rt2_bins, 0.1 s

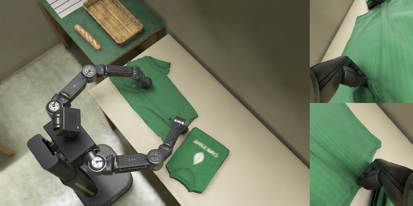R 601 -275 32, -45 0 -89, 89 0 -45, 0, tips 9 36 104, 16 36 103, 3 45 107, -10 39 102, -24 41 92. L 640 109 33, -15 15 -98, -69 69 21, 0, tips 12 -33 105, 16 -43 106, 2 -40 106, -10 -39 103, -23 -41 92. Base. Camera 118 -734 2030, 23 33 -92, 77 -64 -4

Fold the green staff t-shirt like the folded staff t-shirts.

0 128 128 128 128 128 128 209 128 120 129 128 134 128 128 133 128 128 132 128 128 132 128 128 128 128 128 128 128 210 128 136 129 128 122 128 128 123 128 128 123 128 128 124 128 128 128 128
